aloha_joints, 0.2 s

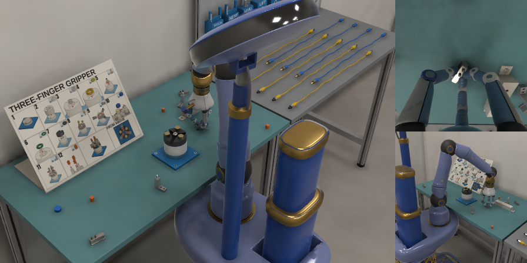R joints 16 6 -15 120 2 53 -4, 367 -181 18, 1 -1 -100, 88 -47 1, 6, tips 0 -14 146, 4 8 143, -6 8 143. Torso joints 389. Base. Camera -679 967 1170, 54 -58 -61, -73 -68 1
[0.279, 0.109, -0.265, 2.095, 0.031, 0.934, -0.072, 0.04, 0.000, -0.014, 0.146, 0.004, 0.008, 0.143, -0.006, 0.008, 0.143, 0.389, 0.000, 0.000, 0.000]

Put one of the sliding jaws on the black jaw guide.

[0.278, 0.102, -0.265, 2.089, 0.028, 0.945, -0.070, 0.13, 0.000, 0.013, 0.129, -0.017, -0.010, 0.122, 0.017, -0.009, 0.122, 0.389, 0.000, 0.000, 0.000]
